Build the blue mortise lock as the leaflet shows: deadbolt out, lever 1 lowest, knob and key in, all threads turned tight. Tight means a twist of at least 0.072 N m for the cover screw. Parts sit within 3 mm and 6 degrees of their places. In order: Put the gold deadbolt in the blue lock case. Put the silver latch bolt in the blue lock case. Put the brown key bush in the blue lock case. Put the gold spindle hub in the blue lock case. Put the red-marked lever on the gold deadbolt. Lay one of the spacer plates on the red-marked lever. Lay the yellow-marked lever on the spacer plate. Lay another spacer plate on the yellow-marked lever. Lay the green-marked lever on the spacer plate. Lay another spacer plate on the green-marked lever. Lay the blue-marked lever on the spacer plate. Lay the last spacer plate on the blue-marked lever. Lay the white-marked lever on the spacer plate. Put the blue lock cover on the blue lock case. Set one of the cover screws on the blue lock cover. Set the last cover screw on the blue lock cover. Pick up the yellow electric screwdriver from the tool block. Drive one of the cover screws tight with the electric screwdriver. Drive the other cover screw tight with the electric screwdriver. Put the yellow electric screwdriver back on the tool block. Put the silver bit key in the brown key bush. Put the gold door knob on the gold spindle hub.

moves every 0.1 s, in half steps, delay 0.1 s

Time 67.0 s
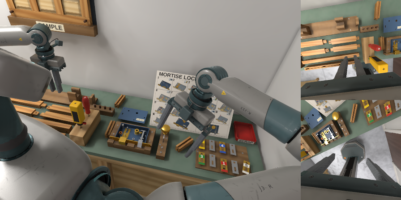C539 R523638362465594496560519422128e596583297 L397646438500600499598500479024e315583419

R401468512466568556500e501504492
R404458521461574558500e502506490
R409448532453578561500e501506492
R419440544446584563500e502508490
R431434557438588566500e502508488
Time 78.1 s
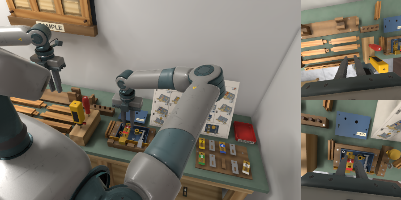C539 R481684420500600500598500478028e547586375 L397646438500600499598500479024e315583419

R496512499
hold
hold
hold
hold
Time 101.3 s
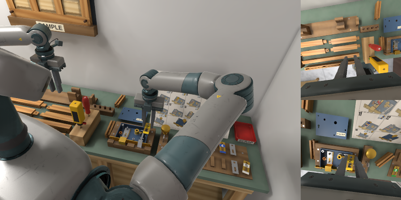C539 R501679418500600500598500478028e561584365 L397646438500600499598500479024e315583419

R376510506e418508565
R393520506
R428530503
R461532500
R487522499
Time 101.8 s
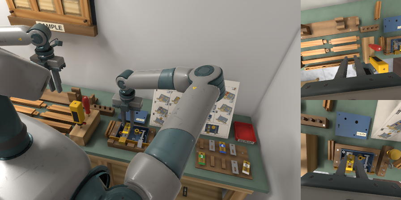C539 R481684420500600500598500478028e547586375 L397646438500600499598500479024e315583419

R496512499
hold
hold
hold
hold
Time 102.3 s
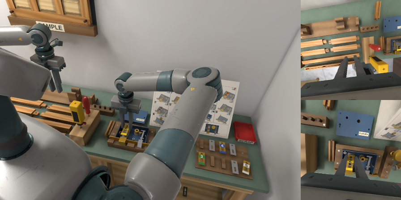C539 R480685420500600500598500478028e547588376 L397646438500600499598500479024e315583419

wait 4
R501502496
R501510496498498499500
R501520496
R501526498
R501526498
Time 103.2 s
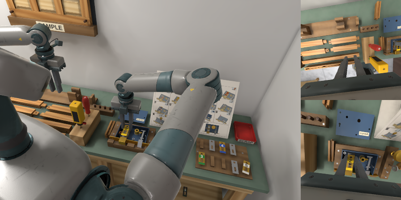C539 R480688420500600499598500479028e546590376 L397646438500600499598500479024e315583419

R501522498
R501514496
hold
hold
hold
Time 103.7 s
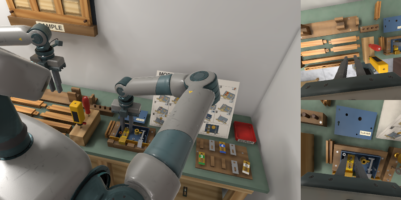C539 R480691420500600499598500479028e546592377 L397646438500600499598500479024e315583419

R501498498
hold
R501498498500500500510
R501498498500500500503
hold
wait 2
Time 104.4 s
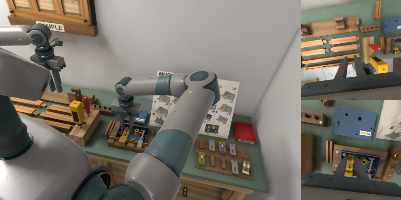C539 R480691420500600499598500479031e546592377 L397646438500600499598500479024e315583419

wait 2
R500490496
R501478496
R501466496
R503458497
R508448497e506466489
R521442495
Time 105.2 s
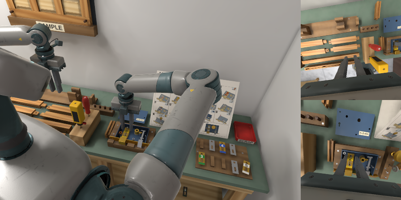C539 R481685420500600499598500479031e547588376 L397646438500600499598500479024e315583419

R559452492
R595472487500500500504
R625490486e584496438
R635498483
R637498483
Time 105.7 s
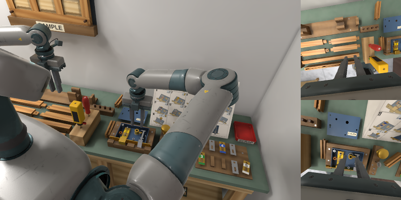C539 R499679418500600499598500479035e560584366 L397646438500600499598500479024e315583419

R637498483
R637498483e573508427
R639500482e566508429
R639500482e559506430
R639498484e557512428
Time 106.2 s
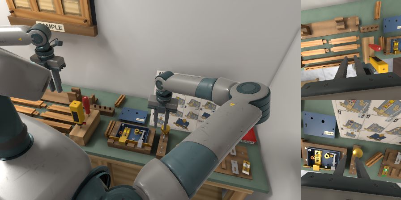C539 R527680415500600499598500479035e575586350 L397646438500600499598500479024e315583419

R639498484e552514430
R637498483e547514432
R637500483e541514436
R637500483503502499500e534510444
R637500482
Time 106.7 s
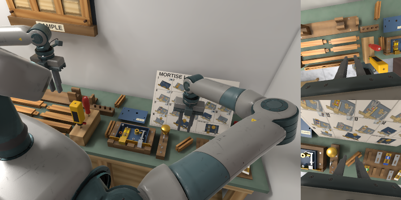C539 R555680412499600499598500479035e585588336 L397646438500600499598500479024e315583419

R639500482
R637506483
R630520485
R606546487e511536489
R578568491e504538500
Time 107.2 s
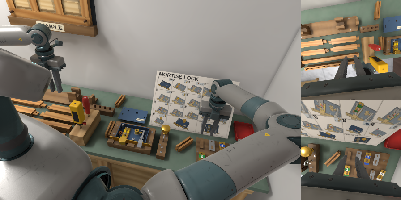C539 R580681410499600500598501478035e589591328 L397646438500600499598500479024e315583419

R543570493
R520554497
R506530496
R501512498
hold
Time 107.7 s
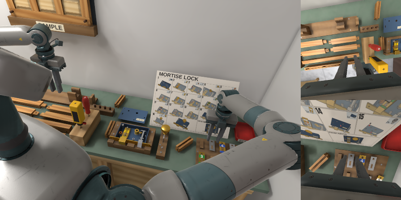C539 R588693409500600500598500478035e590598328 L397646438500600499598500479024e315583419

hold
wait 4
R501508496
R501516496
R501522496
R501522498
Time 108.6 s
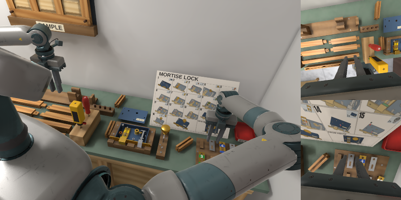C539 R588695409500600500598500478035e590599328 L397646438500600499598500479024e315583419

hold
R499508497
hold
hold
hold
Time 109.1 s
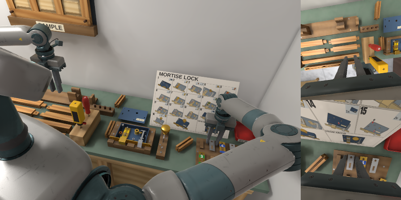C539 R588697409500600500598500478035e590600329 L397646438500600499598500479024e315583419

R501498498500500500487
hold
hold
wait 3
R499486497
R499472497
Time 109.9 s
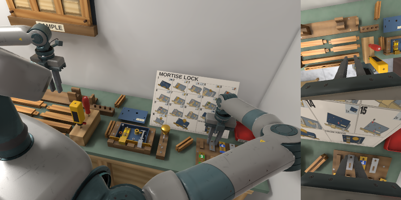C539 R588697409500600500598500478026e590600329 L397646438500600499598500479024e315583419

R499444497
R494420498
R470410501e496452500
R437416504e490450509
R400442509e484460526
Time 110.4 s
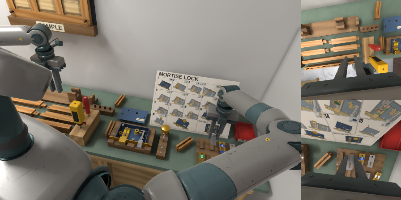C539 R584683409500600500598500478026e590593327 L397646438500600499598500479024e315583419

R378468511e480474535
R365488513e476484546
R363496512e472486551
R361498511e468488556
R362498510e464490561
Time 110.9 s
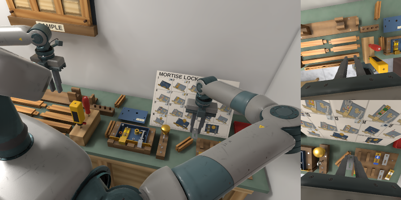C539 R558680412501600500598499478026e585588335 L397646438500600499598500479024e315583419

R362498510e461494564
R361498511e455492568
R363500512e449494573
R363498512e444494575
R363498512e439494575
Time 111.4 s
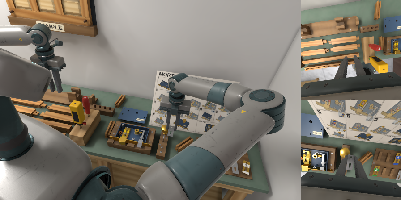C539 R529680415500600500598500478026e576585349 L397646438500600499598500479024e315583419

R363498510e432498579
R362498510e425496579
R362498510e422500577
R363498512e418500574
R365500511e415500571
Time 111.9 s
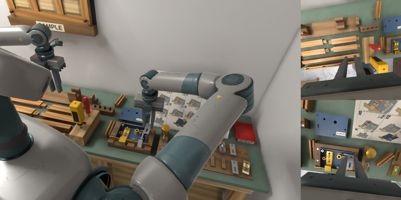C539 R501679418500600500598499478026e561584365 L397646438500600499598500479024e315583419

R376510511
R390520508
R426530504
R460532500
R487522499
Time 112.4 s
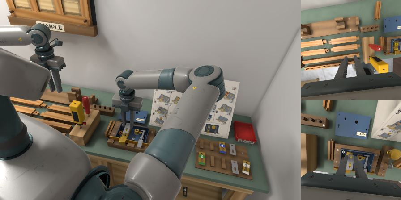C539 R481684420500600500598500478026e547587375 L397646438500600499598500479024e315583419

hold
hold
R499500497
hold
hold
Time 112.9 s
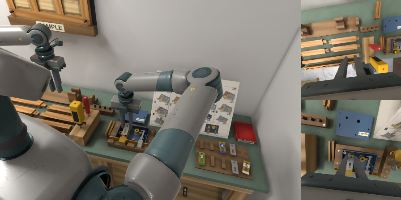C539 R480685420500600500598500478026e547588376 L397646438500600499598500479024e315583419

hold
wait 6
R501502496
R501508496498500499500
R501516496
R501522498
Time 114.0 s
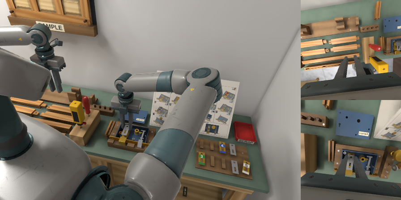C539 R480687420500600499598500478026e546589376 L397646438500600499598500479024e315583419

R501522498
R501518498
R501512498
hold
hold
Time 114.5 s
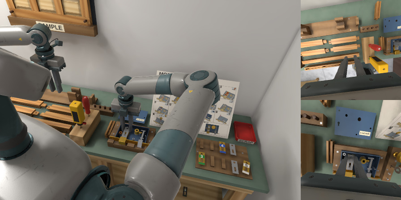C539 R480690420500600499598500478026e546591377 L397646438500600499598500479024e315583419

hold
R501498496500500500510
R501498496500500500503
hold
hold
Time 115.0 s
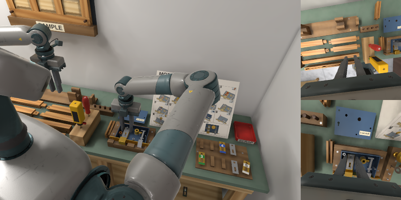C539 R480690420500600499598499478029e546591377 L397646438500600499598500479024e315583419

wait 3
R499488497
R499476497
R501462498
R506454496e503470493
R526450488e520468482
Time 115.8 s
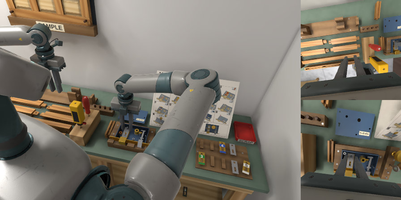C539 R480686420500600499598500478029e546589376 L397646438500600499598500479024e315583419

R552450481e541466466
R587464469e569476447
R614480460500500500506e588486431
R631492453e600496418
R636498451e597500413
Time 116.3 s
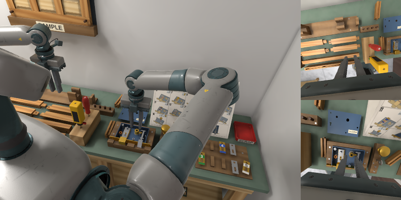C539 R497679414500600499598500478035e560583365 L397646438500600499598500479024e315583419

R638498452e592504409
R638498452500500500500e585502406
R637498449
R639498450
R639500450
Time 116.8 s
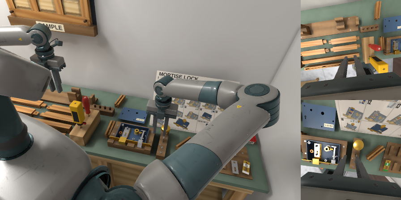C539 R525679405500600500598500478035e579584344 L397646438500600499598500479024e315583419

R638500452e562512397
R638500452e552506402
R638500452
R636504451
R632514452
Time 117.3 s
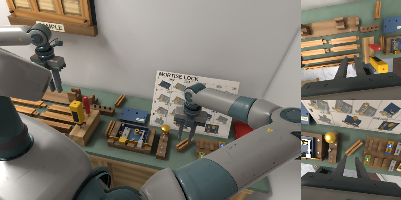C539 R554680395499600500598501478035e590586323 L397646438500600499598500479024e315583419

R612542459
R585566468e519540462
R550572481e509538488
R525558490501500498500e504528501
R508534497e500516504
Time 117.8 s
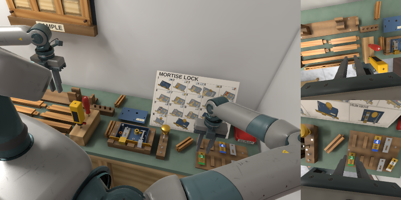C539 R570691390500600499598500478035e595593314 L397646438500600499598500479024e315583419

hold
hold
hold
hold
hold
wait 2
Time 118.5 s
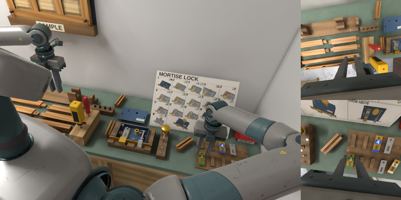C539 R571693390500600500598500478035e595594314 L397646438500600499598500479024e315583419

hold
R501508498
R501518498
R501524498
R499524497
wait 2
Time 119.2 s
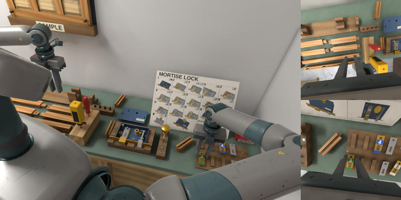C539 R571697389500600500598500478035e595596315 L397646438500600499598500479024e315583419

R501500498
R501500498500500500488
hold
hold
hold
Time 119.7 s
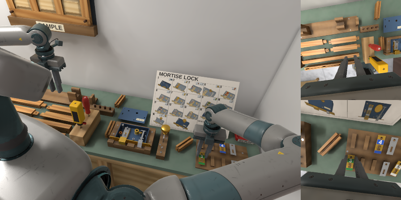C539 R571697390500600500598500478028e595596315 L397646438500600499598500479024e315583419

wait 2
R499488497
R499474497
R498444499
R494420500e498460489
R471410508e492452503
R442416517e486454527
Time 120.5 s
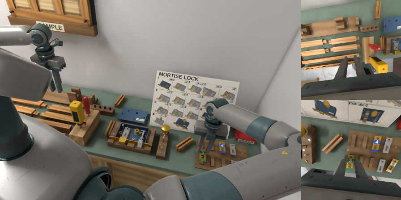C539 R570687390500600500598500478028e594591313 L397646438500600499598500479024e315583419

R408440529e476462557
R386468536e472476575
R374488540e463484591
R371496541e457488597
R369498540
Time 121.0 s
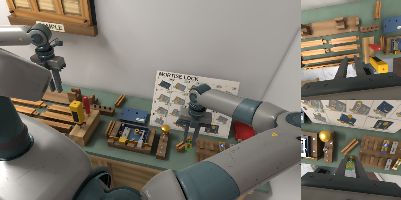C539 R548679397501600499598499478028e588585328 L397646438500600499598500479024e315583419

R369498540
R369498540
R369498542e434496601
R369498542e428496599
R369500542e423496597
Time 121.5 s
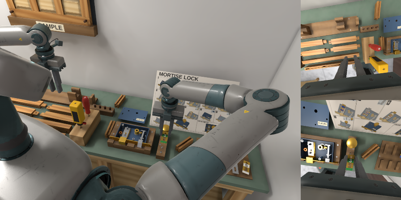C539 R521679406501600499598499478028e576583348 L397646438500600499598500479024e315583419

R369500540e417500595
R369498540e415502590
R371498541e410504586
R374500540e407506580
R383510537
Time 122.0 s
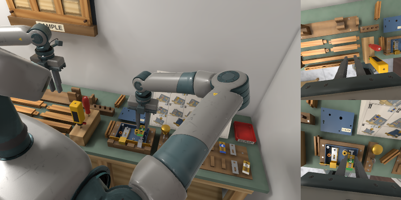C539 R494679415500600499598499478028e558583367 L397646438500600499598500479024e315583419

R399520530
R431530519
R462532509
R487522501
hold
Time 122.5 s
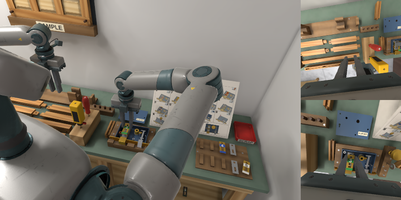C539 R480685420500600499598500478028e547588376 L397646438500600499598500479024e315583419

hold
hold
hold
hold
hold
hold
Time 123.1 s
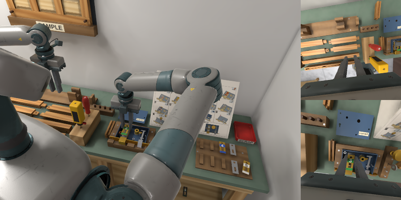C539 R480685420500600499598500478028e547588376 L397646438500600499598500479024e315583419

hold
hold
hold
R503498499
hold
hold
R501498496
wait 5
R501504498
R501512498
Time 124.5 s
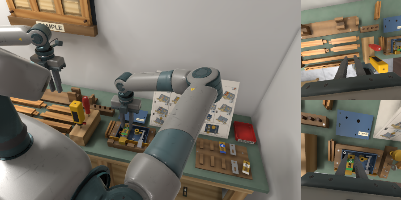C539 R481685420500600499598500478028e547588376 L397646438500600499598500479024e315583419

R499520497
R499522497
R499520497
R501516496
R501510496
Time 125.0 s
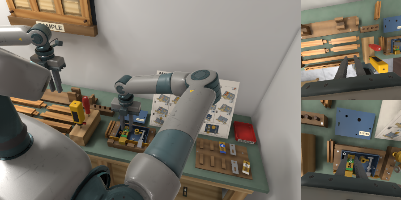C539 R480690420500600499598500478028e546591376 L397646438500600499598500479024e315583419

hold
hold
hold
R501498498500500500510
R501498498500500500503
hold
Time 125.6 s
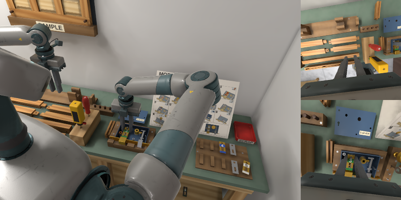C539 R480690420500600499598500478038e546592377 L397646438500600499598500479024e315583419

hold
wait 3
R501488496
R501478496
R501466496e500474496
R503458497e502474494
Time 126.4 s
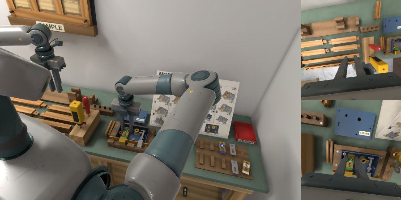C539 R480689420500600499598500478031e547590376 L397646438500600499598500479024e315583419

R517450494e515466484
R540448485
R574460475
R603476464500500500504
R621490456
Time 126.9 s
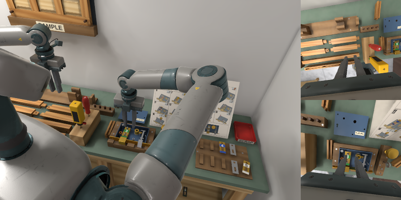C539 R488680417500600500598500478031e555584369 L397646438500600499598500479024e315583419

R628498455e593498420
R630498455e588498416
R630498455e583496412
R630498455
R630498455
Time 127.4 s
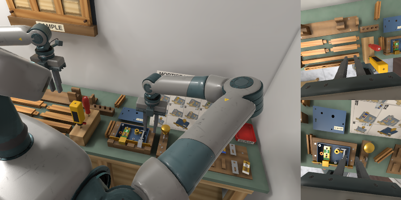C539 R514679409500600500598500478035e573583351 L397646438500600499598500479024e315583419

R631500453
R631500453e561506406
R631500453
R632498456
R632498456
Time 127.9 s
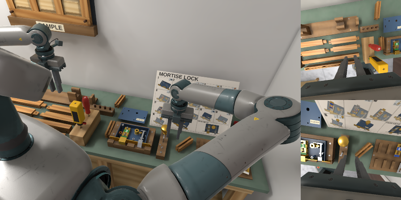C539 R541679400500600500598500478035e587585331 L397646438500600499598500479024e315583419

R632498456e541514409
R632498456e535512415
R630498455e529510417
R630498455e524514426
R630500455e521516429
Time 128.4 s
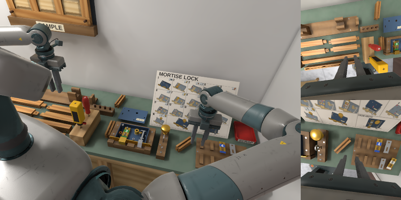C539 R568679392499600500598500478035e594588313 L397646438500600499598500479024e315583419

R631500453e517514434
R630500455e514514441
R628508456e511516449
R623520459e509520460
R601546466501500498500
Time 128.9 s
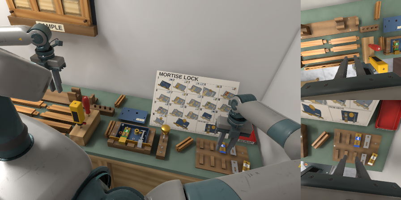C539 R595680383499600500598501478035e597591300 L397646438500600499598500479024e315583419

R574566475
R542568484
R519556490
hold
R499512497
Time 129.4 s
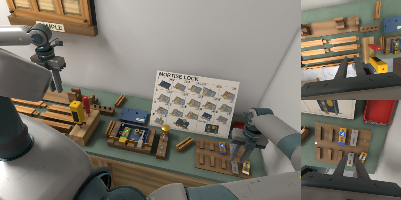C539 R607692379500600500598500478035e598597299 L398646438500600499598500479024e315583419

R498502499
hold
hold
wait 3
R496498499
R496498500
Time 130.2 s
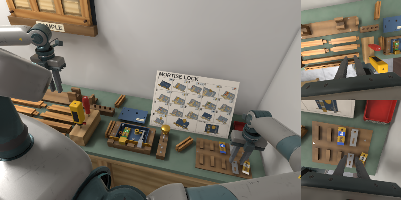C539 R607693379500600500598500478035e598597299 L397646438500600499598500479024e315583419

hold
hold
hold
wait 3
R501508498
R501516496
